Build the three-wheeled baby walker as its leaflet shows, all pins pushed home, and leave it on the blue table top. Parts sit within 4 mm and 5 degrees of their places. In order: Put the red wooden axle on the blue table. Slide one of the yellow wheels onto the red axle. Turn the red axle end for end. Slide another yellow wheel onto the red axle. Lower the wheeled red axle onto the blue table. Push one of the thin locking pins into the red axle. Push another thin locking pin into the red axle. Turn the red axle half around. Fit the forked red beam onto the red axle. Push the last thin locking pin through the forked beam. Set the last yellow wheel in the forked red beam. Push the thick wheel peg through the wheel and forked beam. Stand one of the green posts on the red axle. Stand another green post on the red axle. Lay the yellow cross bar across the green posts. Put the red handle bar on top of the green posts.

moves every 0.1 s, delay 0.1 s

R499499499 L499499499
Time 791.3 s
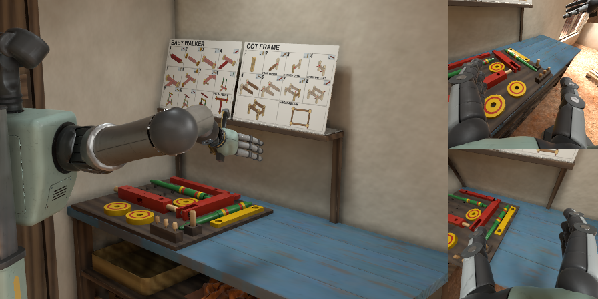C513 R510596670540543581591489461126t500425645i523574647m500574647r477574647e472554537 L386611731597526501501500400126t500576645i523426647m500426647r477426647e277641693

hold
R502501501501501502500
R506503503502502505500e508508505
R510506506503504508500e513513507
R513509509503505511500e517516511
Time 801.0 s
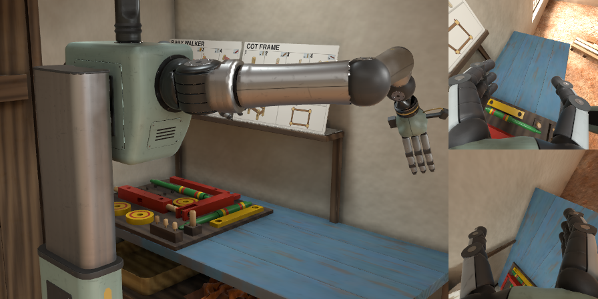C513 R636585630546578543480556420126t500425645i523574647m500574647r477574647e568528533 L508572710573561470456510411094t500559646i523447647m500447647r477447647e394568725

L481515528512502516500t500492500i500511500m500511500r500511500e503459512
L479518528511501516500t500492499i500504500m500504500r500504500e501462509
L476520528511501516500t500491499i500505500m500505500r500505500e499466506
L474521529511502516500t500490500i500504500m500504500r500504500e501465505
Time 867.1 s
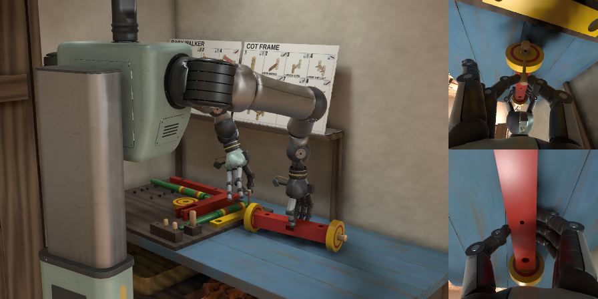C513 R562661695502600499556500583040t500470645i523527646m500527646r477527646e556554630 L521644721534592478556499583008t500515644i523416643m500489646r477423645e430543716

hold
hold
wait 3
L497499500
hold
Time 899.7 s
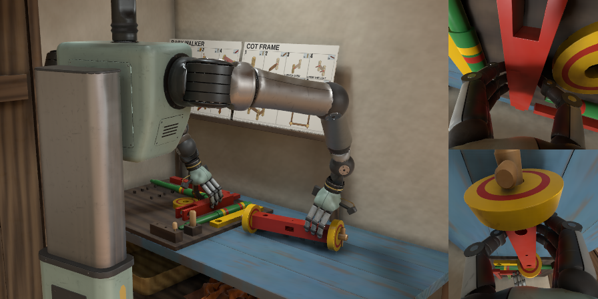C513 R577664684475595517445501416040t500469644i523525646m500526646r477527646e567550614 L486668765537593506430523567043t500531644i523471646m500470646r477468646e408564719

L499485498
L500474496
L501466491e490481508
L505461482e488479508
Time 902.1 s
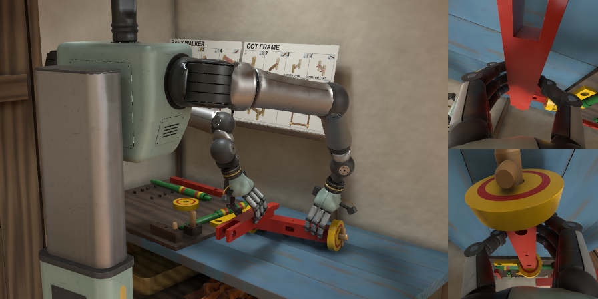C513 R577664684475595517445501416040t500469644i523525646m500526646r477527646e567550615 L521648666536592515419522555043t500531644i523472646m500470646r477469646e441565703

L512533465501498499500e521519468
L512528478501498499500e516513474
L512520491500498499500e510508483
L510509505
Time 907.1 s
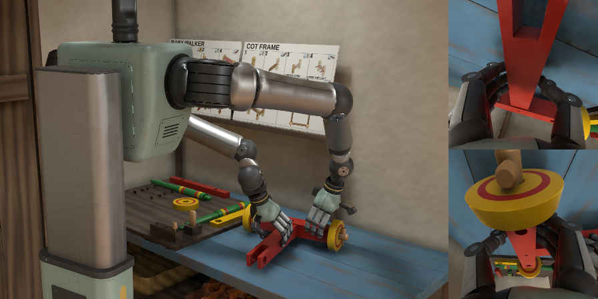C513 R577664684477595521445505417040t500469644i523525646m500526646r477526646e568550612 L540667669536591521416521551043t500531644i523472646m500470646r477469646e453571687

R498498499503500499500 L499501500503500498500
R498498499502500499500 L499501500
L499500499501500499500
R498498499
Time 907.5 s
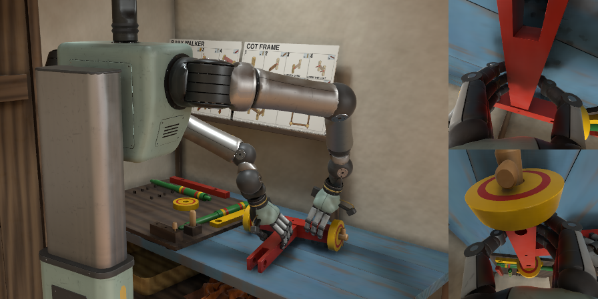C513 R577664684479595524445509417040t500469644i523525646m500526646r477526646e570549609 L540668669538590524417521551043t500531644i523472646m500470646r477469646e453571687

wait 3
Rt500512497i500493498m500493498r500492498 L498499500t500487497i500507499m500507499r500507499
Rt500501500i500499500m500499500r500499500 Lt500501500i500501500m500501500r500501500
Rt500499500i500501500m500501500r500501500 Li500499500m500499500r500499500
hold
Rt500500499i500501500m500501500r500501500 Lt500500499i500499500m500499500r500499500
Ri500501500m500501500r500501500 L499499500i500499500m500499500r500499500
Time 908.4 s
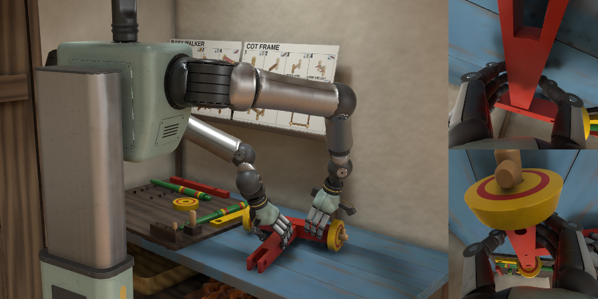C513 R577664684479595524445509417044t500466645i523526647m500527647r477528647e570549608 L540668669538589524417522551047t500534645i523470647m500468647r477467647e453572687

Rt500496500i500505500m500505500r500505500 Lt500504500i500495500m500495500r500495500
Rt500491500i500511500m500510500r500510500 Lt500509501i500490500m500491500r500491500
Rt500490501i500511500m500510500r500510500 Lm500493500r500493500
Rt500495501i500508500 Lt500505500r500497500
Rt500499500m500504500 Lt500502500i500498500
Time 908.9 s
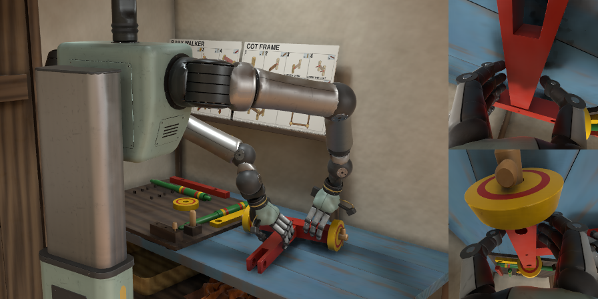C513 R577664684479595524445509417058t500460645i523535647m500535647r477536647e570549608 L540668669538589524417522551060t500540645i523462647m500462647r477460647e453572687

hold
hold
Rt500501500
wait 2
R499494499 L497494499
R500486498 L496487498
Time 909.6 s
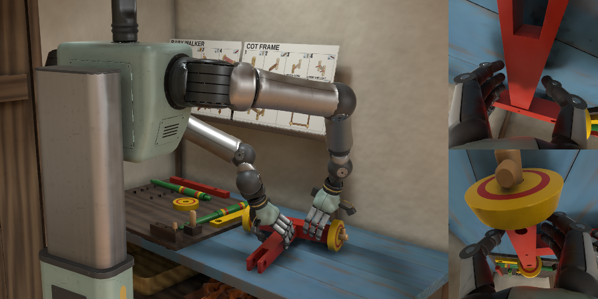C513 R577664684479595524445509417062t500459645i523538647m500539647r477539647e570549608 L540668669538589524417522551063t500541645i523460647m500461647r477460647e453572687

R502477497 L494478497
R502469496 L492470496
R502466495 L492467495
R502467496 L492469496e501487507
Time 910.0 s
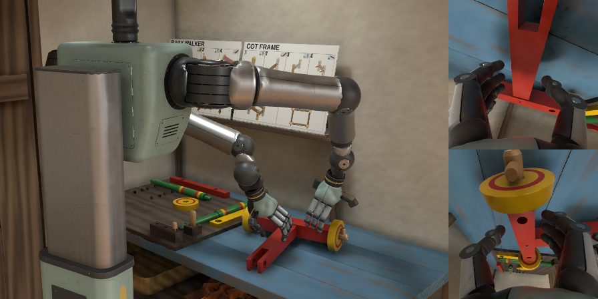C513 R578655683479595524445510417062t500459645i523538647m500539647r477539647e572544605 L538659668538589524417522551063t500541645i523460647m500461647r477460647e452569691

R502473497 L494474497
R501481498 L496481497
R500490498 L497490498
R499495499
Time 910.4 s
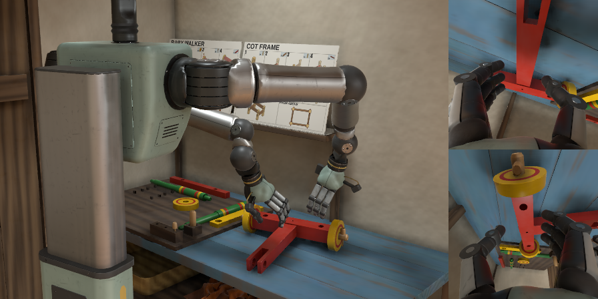C513 R579644681479595524445509417062t500459645i523538647m500539647r477539647e574538600 L536648666538589524417522551063t500541645i523460647m500461647r477460647e452564693

hold
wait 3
Lt500502501i500496501m500498501r500497501
Lt500510503i500485501m500490502r500486501
Lt500520503i500460496m500478502r500460496
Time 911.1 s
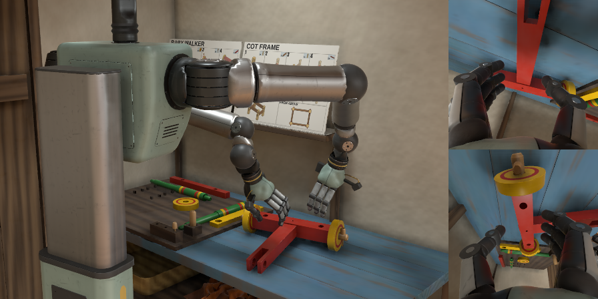C513 R580643681479595524445509417062t500459645i523538647m500539647r477539647e574537600 L536647666538589524417522551064t500542645i523460647m500460647r477459647e452564693

Lt500528500i500450488m500474500r500450488
L498498500t500524498i500460486m500476498r500460485
Lt500516497i500479489r500479489
Lt500509498i500488491r500489492
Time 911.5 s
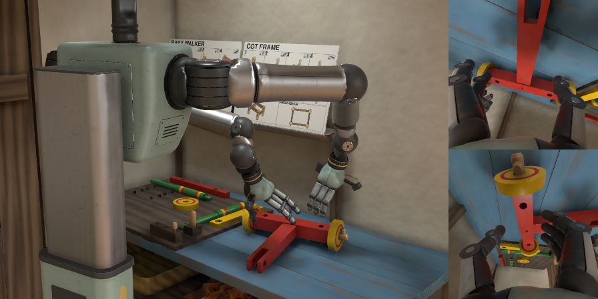C513 R580643681479595524445509417062t500459645i523538647m500539647r477539647e574537600 L536647666538589524417522551116t500567647i523411639m500433648r477411639e452564693

Li500491493r500493495
Li500494495r500494495
R501496498501500497500t500498500i500503500m500502500r500502500e500496499 L497498500500502500500t500497500m500503500
R506490494502501493500e504491491 L493495501500505500500t500493500m500506500
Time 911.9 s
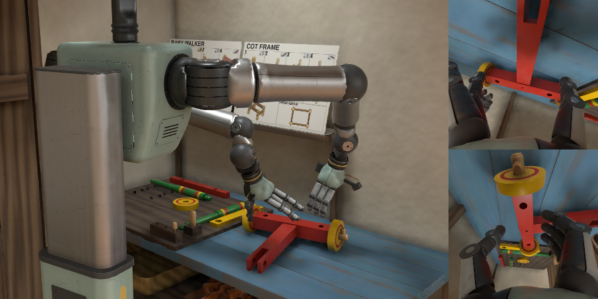C513 R580643681479595524445509417062t500459645i523538647m500539647r477539647e574537600 L536647666538589524417522551126t500575645i523398630m500427647r477399631e452564694

R513483488503503490500i500502500m500502500e505488480 L485490504501509500500t500490499m500509499
R521476482503505486500 L477486506501514501500t500490499m500510499
R526471479503505484500 L471484507501517501500t500491499m500510499
R529468478503505483500 L468485509501518500500t500492500m500510500
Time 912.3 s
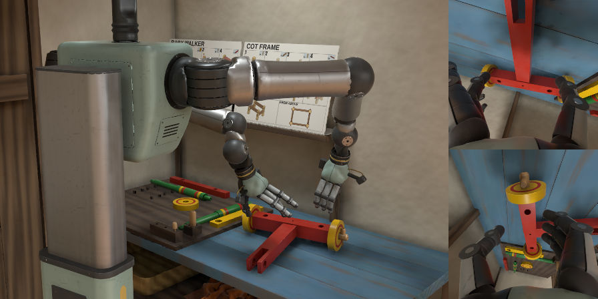C513 R586637677495596528444520420065t500458645i523541647m500540647r477540647e576532591 L530644668541589520425521562111t500565645i523398629m500437647r477397629e446561701

R531467476503505484500 L466487510501518500500t500494500m500510500
R531467476504505484500 L463489511501518499500t500494500m500511500
R531467476504505484500e500500466 L461491511502518499500t500493500m500512500
R532467476503505484500 L459493511502518499500t500492499m500512500e452489522
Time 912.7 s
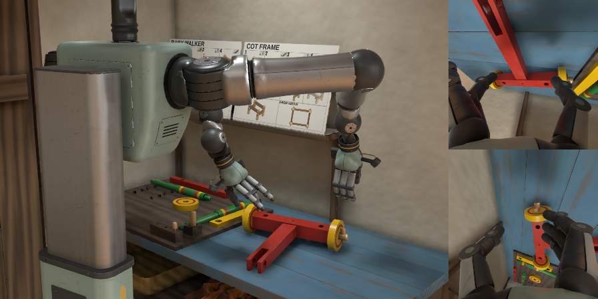C513 R600623666520592533445538426066t500458645i523541647m500541647r477541647e577527574 L516638672545589510445519581090t500557645i523398629m500449646r477397629e429556714

R530468477503505484500 L459495511502518498500t500492499m500512500e448490519
R528471479503505483500 L458497512502518498500t500492500m500512500
R522476483503505484500 L457498513502518498500t500492500m500512500
R515482488503504488500 L458500512502518497500t500491500m500512500
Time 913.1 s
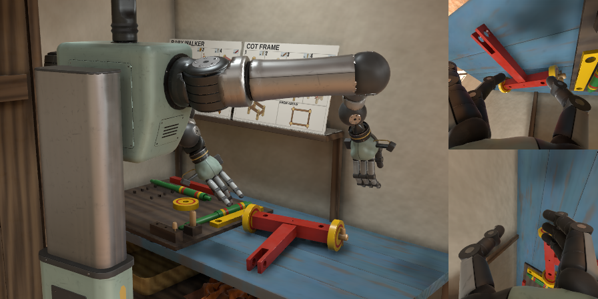C513 R614609656545583534451554431066t500458645i523541647m500541647r477541647e575527560 L498636678549587500470517594068t500549645i523398629m500463647r477397629e406552723

R509489492502503492500 L458502512502518496500t500491500m500505500
L459503511502518496500t500491500m500505500
L460504511503518495500t500490500m500503500e446493493
L460506512503518495500t500488500m500503500e449495489
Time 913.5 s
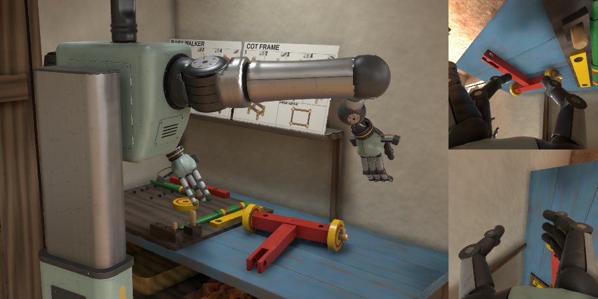C513 R619604652556576534456562435066t500458645i523541647m500541647r477541647e575528555 L481636683552585489497514599049t500540645i523398629m500473647r477397629e380551724

L462508511503518495500t500488500e454497487
L465511510503518494500t500495499i500501501m500510498r500502502e463497487
L468514509503517494500t500499500i500499500m500501500r500500501
L471516509503517493500t500498500m500499500
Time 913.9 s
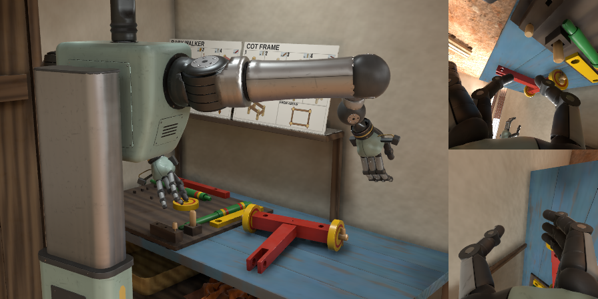C513 R619604652556576534456562435066t500458645i523541647m500541647r477541647e575528555 L464640688554581479525509596033t500528645i523398629m500477646r477397629e359548719

L477518506503515494500t500497500
L486521503503511496500
L494521499502506497500r500499499
R500499499 L501518497
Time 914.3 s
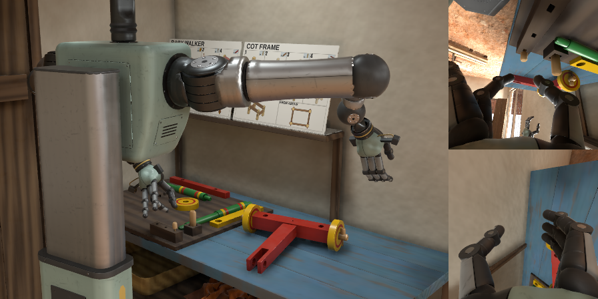C513 R619604652556576534456562435066t500458645i523541647m500541647r477541647e575528555 L455648691555578470546502589032t500527645i523398630m500477646r477399630e352550716

L503512497500501500500r500498498
hold
hold
hold
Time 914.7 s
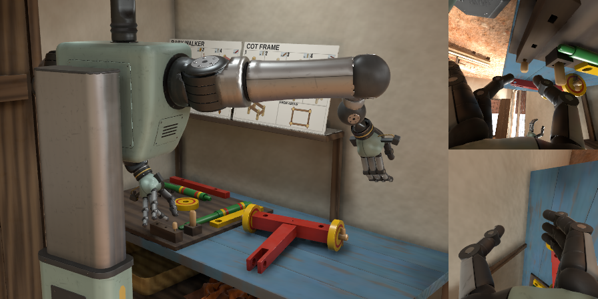C513 R619604652556576534456562435066t500458645i523541647m500541647r477541647e575528555 L456654690555577469548501588031t500526645i523398630m500477646r477399631e354553716

L502505499501499499500
L505511498502499499500
L506513497
L505512497
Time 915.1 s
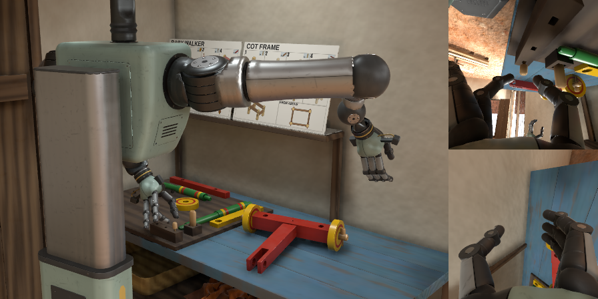C513 R619604652556576534456562435066t500458645i523541647m500541647r477541647e575528555 L457656690556577470547499588031t500526645i523399630m500477646r477399631e356555716

L503508498
L501505498
L500502499
hold
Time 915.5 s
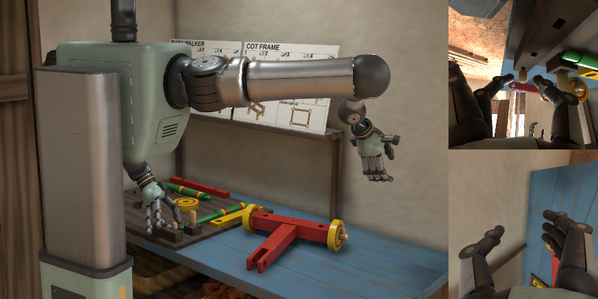C513 R619604652556576534456562435066t500458645i523541647m500541647r477541647e575528555 L459660689556577471547499588031t500526645i523399630m500477646r477399631e358558717

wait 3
L499500500
L500500500
hold
hold
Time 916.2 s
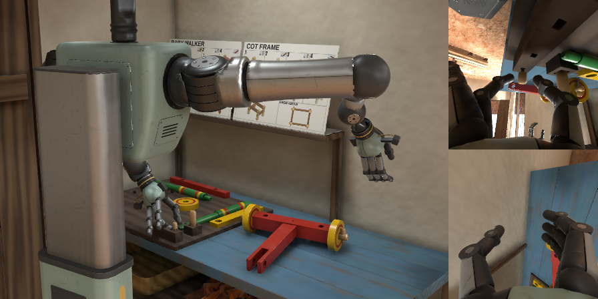C513 R619604652556576534456562435066t500458645i523541647m500541647r477541647e575528555 L459661689556577471547499588031t500526645i523399630m500477646r477399631e359558717

hold
Lt500497500i500499499m500503500r500498498
Lt500495500m500504500
hold
Lt500495500m500504500
Lt500496500m500504500
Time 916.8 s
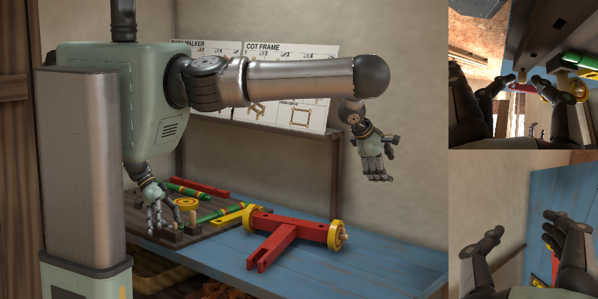C513 R619604652556576534456562435066t500458645i523541647m500541647r477541647e575528555 L459661689556577471547499588024t500522645i523399631m500480646r477400631e359558717

Lt500496500m500504500
Lt500496500m500504500
Lt500496500m500504500
Lt500496500m500504500
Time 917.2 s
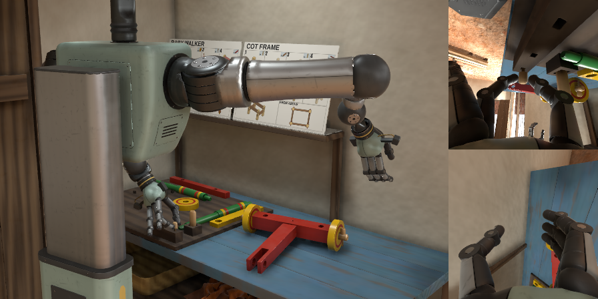C513 R619604652556576534456562435066t500458645i523541647m500541647r477541647e575528555 L459661689556577471547499588015t500517645i523399631m500485646r477400631e359558717

Lt500496500m500501500
Lt500493497i500499499m500512495r500499499
Lt500485493i500502502m500525488r500502501
Lt500478488i500505504m500534479r500505504
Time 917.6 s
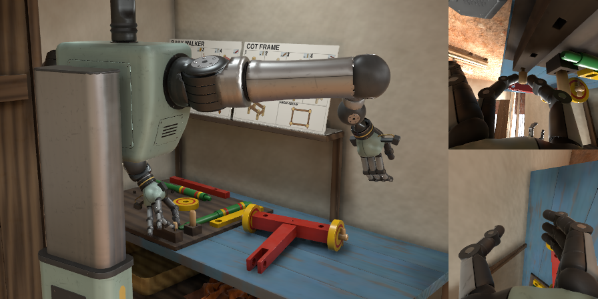C513 R619604652556576534456562435066t500458645i523541647m500541647r477541647e575528555 L459661689556577471547499588011t500515645i523400631m500486646r477400632e359558717

Lt500479489i500507506m500533480r500506505
Lt500479489i500507506m500534480r500505503
Li500507505r500503502
Lr500502502
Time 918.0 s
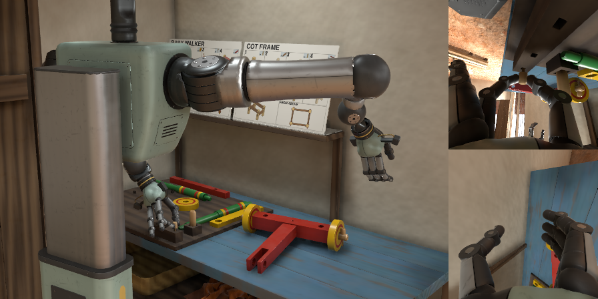C513 R619604652556576534456562435066t500458645i523541647m500541647r477541647e575528555 L459661689556577471547499588009t500514644i523407637m500487646r477409638e359558717

Lr500506504
Lr500504502
L499497500r500501500
L499493500
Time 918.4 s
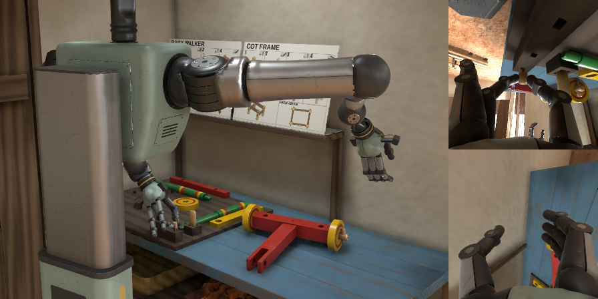C513 R619604652556576534456562435066t500458645i523541647m500541647r477541647e575528555 L459661689556577471547499588009t500514644i523414642m500487646r477416643e359558717

L499485500
L499477500e494487501
L500471499e494485501
L502470499501499500500e494485501
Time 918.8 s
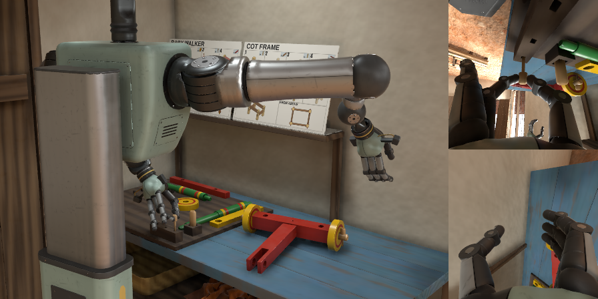C513 R619604652556576534456562435066t500458645i523541647m500541647r477541647e575528555 L459653689556577471547499588009t500514644i523414642m500487646r477416643e357555717

L512475500501496500500
L527482501501492500500
L540489501501489500500
L549493502502487500500
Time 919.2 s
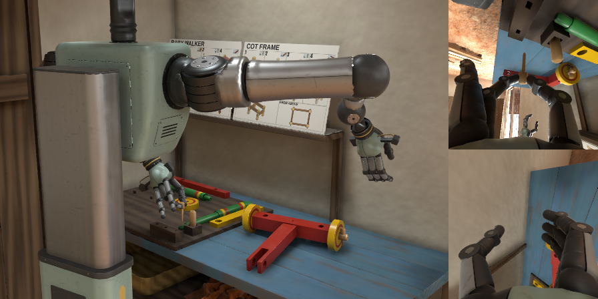C513 R619604652556576534456562435066t500458645i523541647m500541647r477541647e575528555 L468643690559578477539497592009t500514644i523414642m500487646r477416643e358551718

L551495502502488500500e547509512
L551495502502489499500e549508509
L551494502502489499500e549508506
L550495502502490499500e550507503
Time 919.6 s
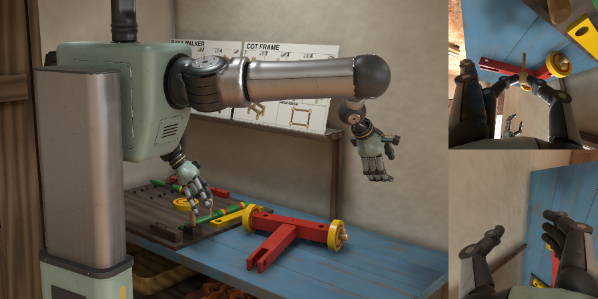C513 R620604652556576534456562435066t500458645i523541647m500541647r477541647e575528555 L491641691562578490522495597009t500514644i523414642m500487646r477416643e378555723

L550495503502490498500e549506500
L551494503501489498500
L551494502501490498500
L551495502502490498500
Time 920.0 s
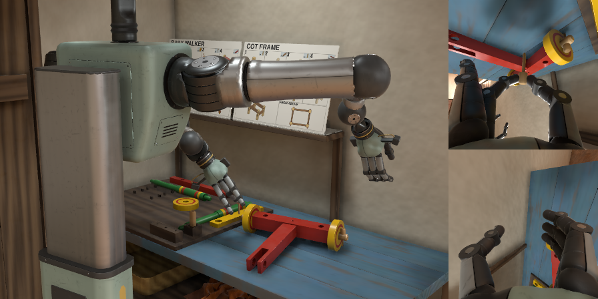C513 R620604652556576534456562435066t500458645i523541647m500541647r477541647e575528555 L514639692564577501507493600009t500514644i523414642m500487646r477416643e400558722

L550495502502489498500
L550494502501489498500
L551494503502489497500e549504480
L550494503502487496500e548505476
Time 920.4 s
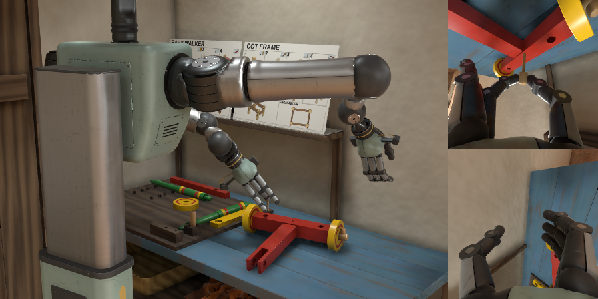C513 R620604652556576534456562435066t500458645i523541647m500541647r477541647e575528555 L537637693565575513490492599009t500514644i523414642m500487646r477416643e420562716

L543499502502488496500e541507475
L529509501501491497500
L515514502501495498500
L504514503
